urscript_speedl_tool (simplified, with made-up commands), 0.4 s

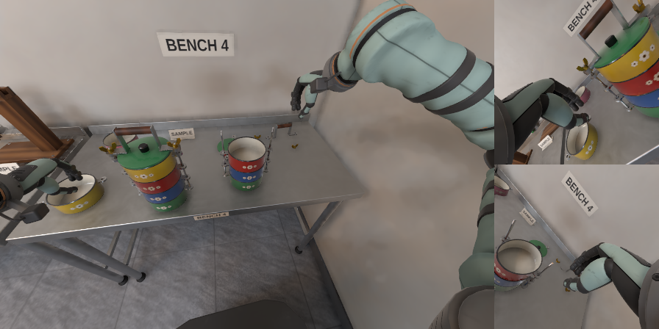R 136 195 388, -6 98 17, -29 -18 94, 18, tips 13 24 105, 18 55 105, 4 54 105. L -393 315 238, -7 94 35, 18 35 -92, 15, tips 13 -26 104, 17 -53 106, 4 -53 105. Base. Camera 525, 2 71 70, 100 -3 0

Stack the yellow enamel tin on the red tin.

right: speedl(in_tool([-0.001, 0.001, 0.001, 0.00, 0.00, 0.00]), a=5)
right: rq_move(198)
right: set_thumb([0.000, 0.000, 0.000])
right: set_index([0.000, 0.000, 0.000])
right: set_middle([0.000, 0.000, 0.000])
left: speedl(in_tool([-0.181, -0.019, 0.141, -0.01, -0.03, -0.11]), a=5)
left: rq_move(208)
left: set_thumb([0.000, 0.000, 0.000])
left: set_index([0.000, 0.000, 0.000])
left: set_middle([0.000, 0.000, 0.000])
set_base([0.000, 0.000, 0.000])
